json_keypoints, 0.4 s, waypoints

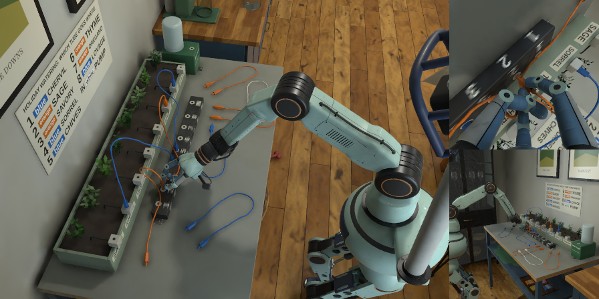R 677 -3 879, 72 42 -54, 44 33 84, 17, tips 0 27 105, 11 4 145, -10 4 145. Base. Camera 342 780 2072, 11 -63 -77, -98 -17 1
{"arm": {"points": [590.7, -53.4, 944.2, 669.3, -8.7, 863.2, 685.7, 3.6, 894.5], "thumb": [0.0, 27.2, 104.6], "index": [11.3, 3.6, 144.6], "middle": [-10.4, 3.6, 144.6]}, "base": [0.0, 0.0, 0.000]}

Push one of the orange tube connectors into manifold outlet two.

{"arm": {"points": [591.8, -52.9, 954.9, 673.6, -6.2, 879.7, 683.2, 1.1, 897.9], "thumb": [0.0, 27.1, 104.4], "index": [-1.8, 1.0, 138.1], "middle": [3.3, 0.5, 137.1]}, "base": [0.0, 0.3, 0.000]}
